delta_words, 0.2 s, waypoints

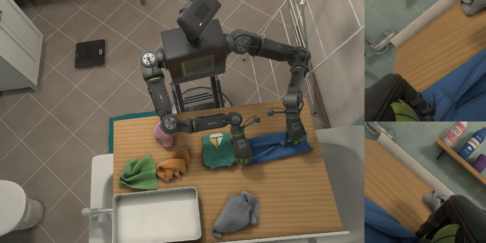R 161 1368 339, 9 92 -38, 22 -39 -89, 0, tips 14 38 125, 21 51 126, 2 49 126, -13 46 122, -27 49 109. L 369 1358 435, 1 100 -7, -23 8 97, 0, tips 13 -39 125, 22 -51 126, 5 -51 125, -13 -47 121, -28 -49 109. Base. Camera 2248, -10 92 38, 99 11 0

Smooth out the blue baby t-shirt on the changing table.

R right 0 tipaway 0t507541477i498476488m503487492r500500500l500500500 L near 1 tipaway 0 open 1t507458477i496524488m500510495r500500500l500500500 B500500500
